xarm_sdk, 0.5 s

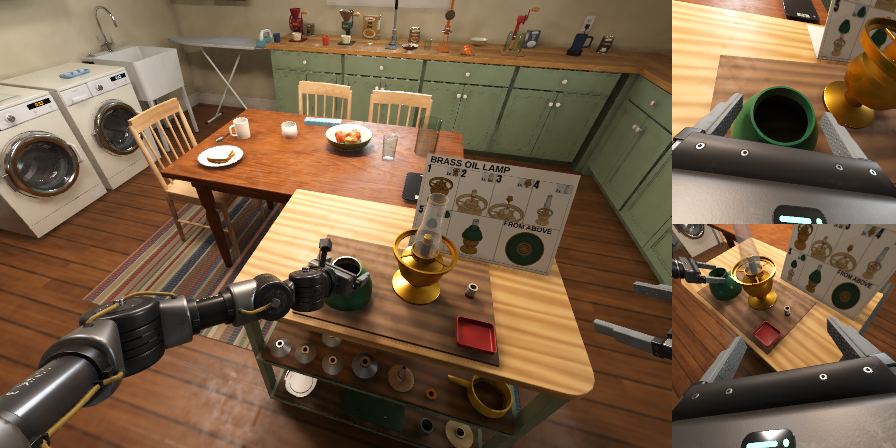R 442 -470 286, 74 40 -54, 55 -83 14, 110. L 679 -12 98, 75 -40 -53, -48 -88 0, 105. Camera 135 2 724, 76 2 -65, 2 -100 0
right.set_servo_cartesian([442.2, -470.0, 285.7, 165.7, -56.0, 45.4])
right.set_gripper_position(850)
left.set_servo_cartesian([679.3, -12.1, 98.4, -179.9, -58.1, -28.5])
left.set_gripper_position(814)

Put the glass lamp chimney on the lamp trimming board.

right.set_servo_cartesian([442.2, -470.1, 285.7, 165.7, -56.0, 45.4])
left.set_servo_cartesian([658.3, -5.6, 159.4, -180.0, -58.1, -28.5])
left.set_gripper_position(582)
